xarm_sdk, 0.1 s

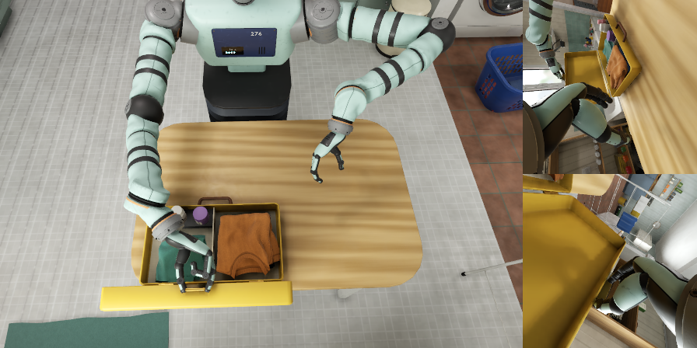R 827 -96 282, 94 0 -33, 0 100 0, 21, tips 13 16 104, 12 62 105, 5 37 55. L 517 229 167, 55 29 -79, -46 89 0, 61, tips 13 -2 105, 18 -76 106, 3 -76 105. Base. Camera 937 28 981, -46 2 -89, 2 100 1
right.set_servo_cartesian([827.5, -95.8, 281.9, 179.8, 70.9, 179.9])
right.set_gripper_position(224)
right.move_thumb(12.5, 15.6, 104.4)
right.move_index(11.6, 62.2, 105.1)
right.move_middle(5.2, 36.6, 55.5)
left.set_servo_cartesian([516.9, 228.6, 166.6, 179.8, 38.1, -152.6])
left.set_gripper_position(646)
left.move_thumb(12.5, -2.4, 104.6)
left.move_index(18.1, -76.4, 105.7)
left.move_middle(3.3, -76.1, 105.4)
base.move(0.0, 0.0, 0.0)

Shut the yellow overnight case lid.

right.set_servo_cartesian([817.5, -96.7, 283.9, 180.1, 70.7, 180.2])
right.set_gripper_position(66)
right.move_thumb(14.0, 36.6, 99.3)
right.move_index(14.8, 41.0, 99.3)
right.move_middle(5.2, 36.6, 54.6)
left.set_servo_cartesian([516.6, 228.3, 166.8, 179.7, 38.1, -152.6])
left.set_gripper_position(648)
left.move_thumb(12.6, -2.1, 104.6)
left.move_index(18.0, -76.0, 105.7)
left.move_middle(3.4, -75.7, 105.4)
base.move(0.1, 0.3, 0.0)
